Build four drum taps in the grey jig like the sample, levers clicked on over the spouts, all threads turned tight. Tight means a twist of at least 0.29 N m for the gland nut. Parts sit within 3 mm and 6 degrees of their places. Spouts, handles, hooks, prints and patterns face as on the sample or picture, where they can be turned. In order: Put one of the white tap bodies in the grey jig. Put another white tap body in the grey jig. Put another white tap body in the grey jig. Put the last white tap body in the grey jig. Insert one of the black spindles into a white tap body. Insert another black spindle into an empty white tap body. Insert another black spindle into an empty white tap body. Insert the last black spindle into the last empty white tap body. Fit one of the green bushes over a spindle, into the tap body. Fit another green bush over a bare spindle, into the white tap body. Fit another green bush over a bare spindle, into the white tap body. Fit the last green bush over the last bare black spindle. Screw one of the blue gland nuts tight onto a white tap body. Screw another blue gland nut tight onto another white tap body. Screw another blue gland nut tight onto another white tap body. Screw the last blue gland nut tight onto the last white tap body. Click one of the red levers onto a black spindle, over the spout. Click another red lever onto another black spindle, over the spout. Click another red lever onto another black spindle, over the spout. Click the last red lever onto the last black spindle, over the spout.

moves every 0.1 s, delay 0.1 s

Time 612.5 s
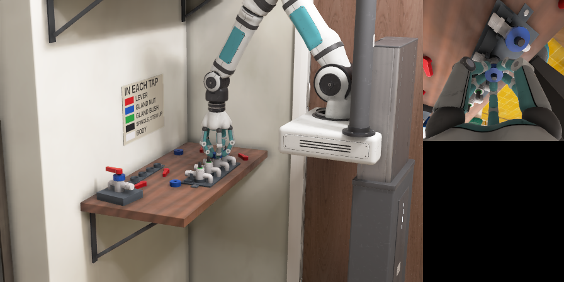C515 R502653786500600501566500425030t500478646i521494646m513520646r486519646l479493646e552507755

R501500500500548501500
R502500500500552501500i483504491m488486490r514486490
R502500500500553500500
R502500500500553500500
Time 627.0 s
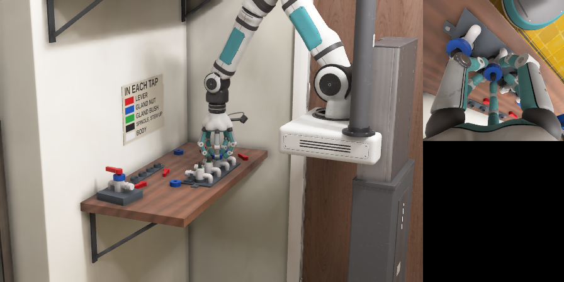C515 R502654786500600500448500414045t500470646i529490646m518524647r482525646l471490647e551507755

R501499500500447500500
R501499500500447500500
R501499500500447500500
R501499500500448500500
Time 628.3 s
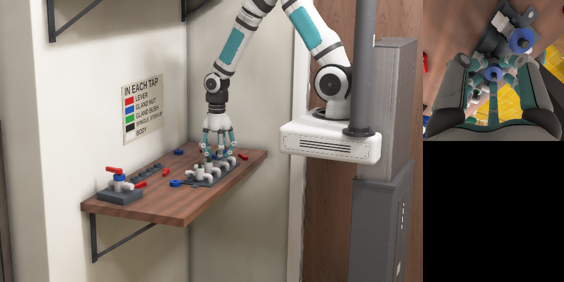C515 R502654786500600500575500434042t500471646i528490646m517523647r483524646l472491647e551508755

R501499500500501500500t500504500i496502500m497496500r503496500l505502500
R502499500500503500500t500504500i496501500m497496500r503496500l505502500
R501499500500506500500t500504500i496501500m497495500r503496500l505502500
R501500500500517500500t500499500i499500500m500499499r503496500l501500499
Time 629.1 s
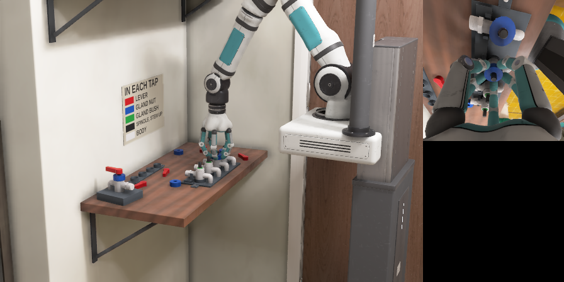C515 R502654786500600500531500405031t500476646i523492646m514518647r487519646l478493647e551508755

R502501500500553500500i494503497
R502500500500553500500
R502500500500553500500
R501500500500554500500
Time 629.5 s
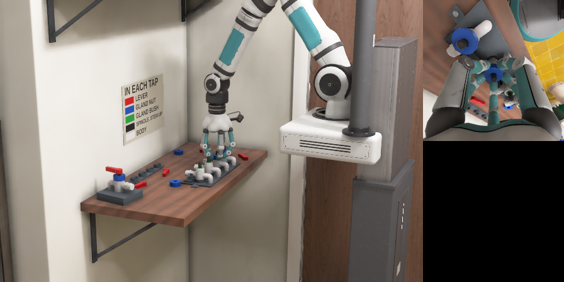C515 R502655786500600500455500411031t500476646i523493646m514519647r486519646l478493647e551508755

R501500500500554500500
R501501500500553500500
R502500500500553500500
R502500500500553500500
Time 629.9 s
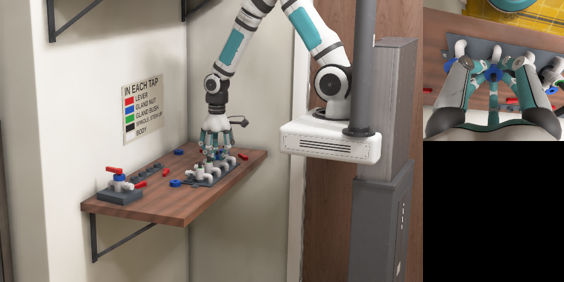C515 R502655786500600500405500470031t500476646i523493646m514519647r486519646l478493647e550508755

R501501500500553500500
R501500500500553501500
R501500500500553501500
R501500500500553500500
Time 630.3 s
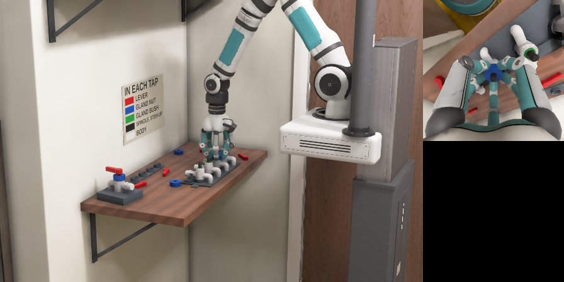C515 R502655786500600500411500546031t500476646i523493646m514519647r486519646l478493647e550508755

R501500500500554500500
R501500500500554500500
R501500500500553501500
R501501500500553501500
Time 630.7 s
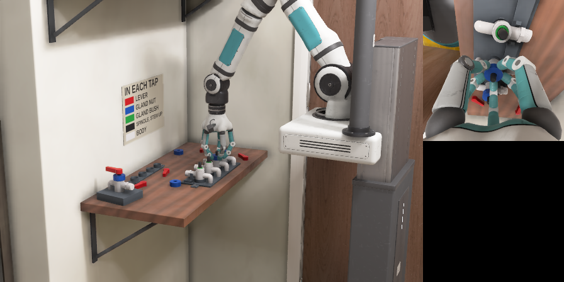C515 R502655786500600500471500596031t500476646i523493646m514519647r486519646l478493647e550508755

R501500500500553500500
R501500501500553500500
R501500500500553500500i494502498r502494497
R501500500500554501500
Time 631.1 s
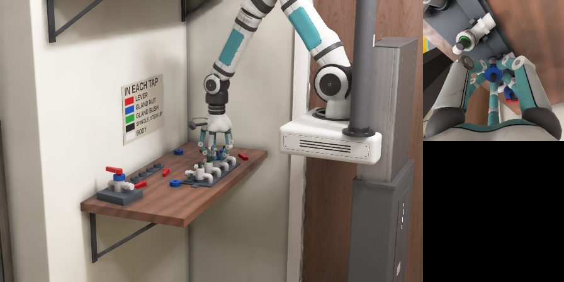C515 R502655786500600500547500588031t500476646i523491646m515518647r487520646l478494646e550508755

R501501501500550501500i495505498m492496496r500493498l508498497
R502500501500543500500t500505498i497505498m489498497l509495497
R502500500500530500500
R501500500500514500500i497508497m490499497l510493497
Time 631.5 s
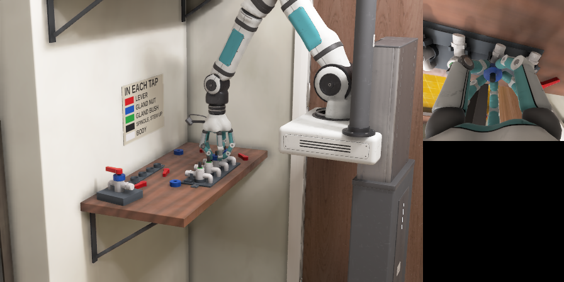C515 R502655785500600500592500539030t500474647i523490646m514516646r488518645l477498646e550508755

hold
hold
R501499502501502501500t500505498i496504498m495498498r500498499l505497498
Rt500501500i499500500m498500500r501500500l502499500
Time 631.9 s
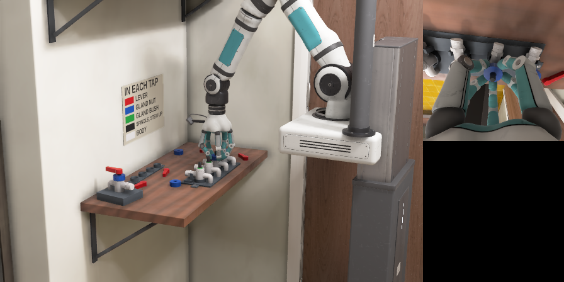C515 R502655785500600500594500533030t500474647i524492646m514517646r487517645l478498646e550508755

R501498502500502500500t500499500i500499500m500501500r500501500l499500500
R501498502500499500500i501499500m500501500
R501498501500489500500t500500499m501501500r499501500l499498500
R501498500500477500500t500500499i501500500m501501500r499501500l499498500
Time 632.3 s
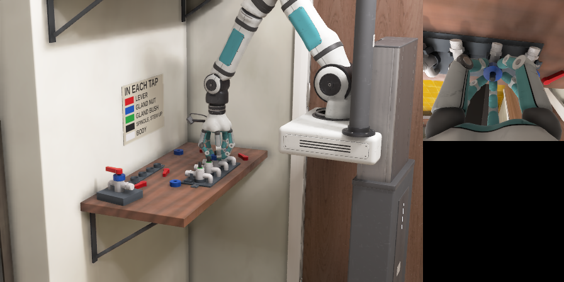C515 R502655786500600500594500534033t500472648i525491647m515518647r486518646l476499646e550508755

R501498500500464500500t500497500i503499500m502503500r498503500l497497500
R501499500500454500500t500496500i505499500m503506500r497505500l495496500
R501499500500449500500t500497500i504499500r497505501l495495501
R501499500500447500500i502500500r497504501l497495501
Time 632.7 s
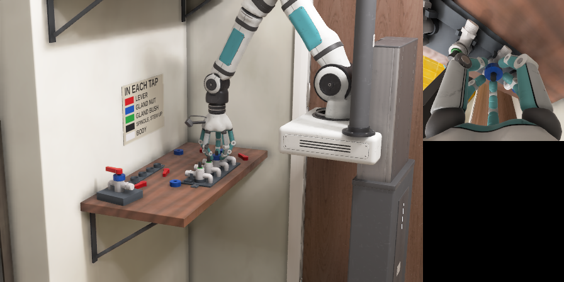C515 R502655786500600501560499580041t500469647i529490646m517522647r484521646l473496646e551508755

R501499500500449500500r498503501
R501499500500452500500t500501500m500501500l499497500
R501499500500468500500
R501499500500487500500
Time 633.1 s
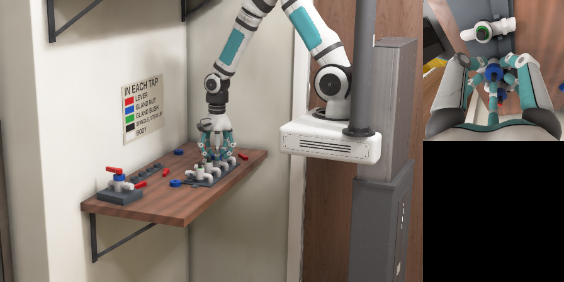C515 R502654786500600501492499600045t500469647i530490646m518524647r482524647l471491647e551508755

hold
hold
R501500501500499500500t500504500i498501500m498498500r502498500l503501500
R502501501500498500500t500506500i495501500m497496500r503496500l505502500
